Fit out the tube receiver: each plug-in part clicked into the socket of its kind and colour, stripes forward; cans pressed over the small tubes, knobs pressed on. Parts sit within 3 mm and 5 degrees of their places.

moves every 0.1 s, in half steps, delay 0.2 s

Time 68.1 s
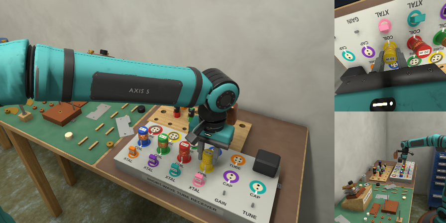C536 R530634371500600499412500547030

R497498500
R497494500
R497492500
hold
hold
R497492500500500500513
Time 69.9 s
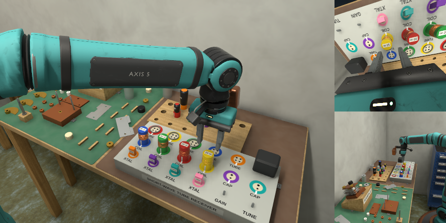C536 R531620380500600499413500549043

R515504639501504499500
R515508639503504500500
R513512637503504500500
R515520636503504500500
R512530630501504499500
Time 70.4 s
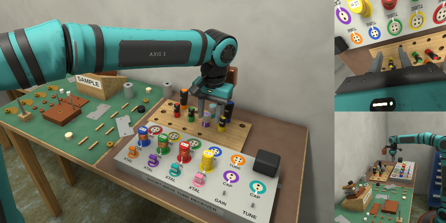C536 R535621408500600500414500551043

R511542606
R506550575500504500500
R504544541
R500530517
R499514504
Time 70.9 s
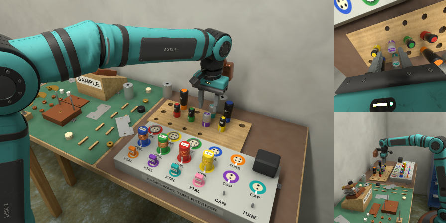C536 R537629428500600499415500553043

hold
R499500499
hold
hold
hold
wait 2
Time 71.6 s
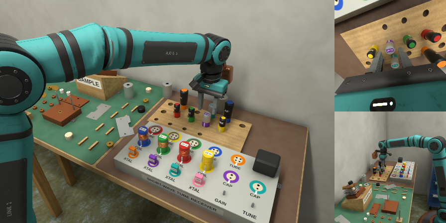C536 R537631429500600500415500553043

hold
R499522499
R500544497
R500558497500502500500
R500554500
R497536500
R497518500
hold
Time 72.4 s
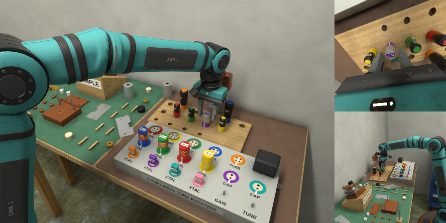C536 R538640429500600500416500554043

hold
hold
R499498499501500499460
R499498499501500499460
R499498499500500500467
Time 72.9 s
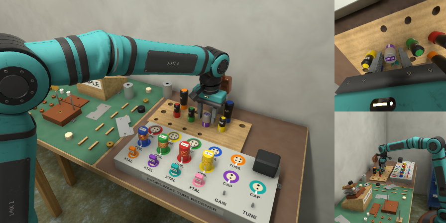C536 R538642429500600500416500554033

R500498500500500500500
hold
hold
hold
R497462494
R500430483
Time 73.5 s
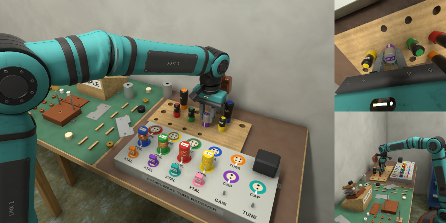C536 R538642429500600500416500554028

R505418445500498500500
R510434404500496500500
R515456372
R516472359500496500500
R518480355500496500500
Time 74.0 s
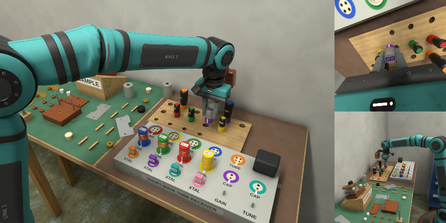C536 R539630417500600501415500553028

R518482355499494499500
R517482353
R517482353497496500500
R517486353497496500500
R518492357497496500500
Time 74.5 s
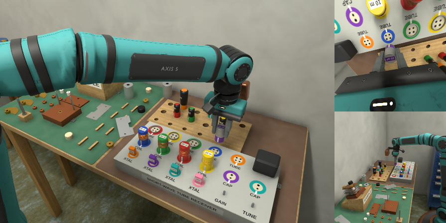C536 R544626384500600501413500550028

R515502374499496499500
R510512401
R505518439
R502518470
hold
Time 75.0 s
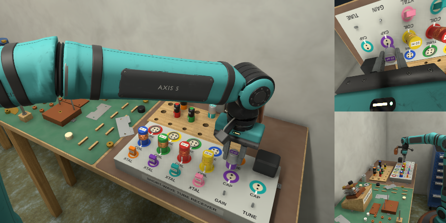C536 R546628363500600501412500548028

hold
R497500500
hold
hold
hold
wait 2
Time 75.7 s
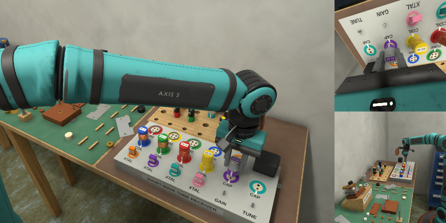C536 R547630362500600500412500548028

R497496503
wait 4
R497502500
R496508499
R496516499
R497524500
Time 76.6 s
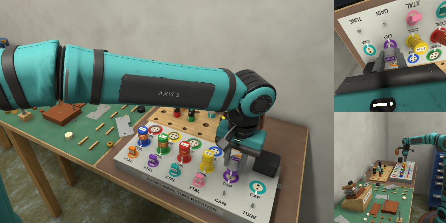C536 R546630362500600500412500548028

R497536500
R497546500
R497546500500498503500
R499538501
R499518501
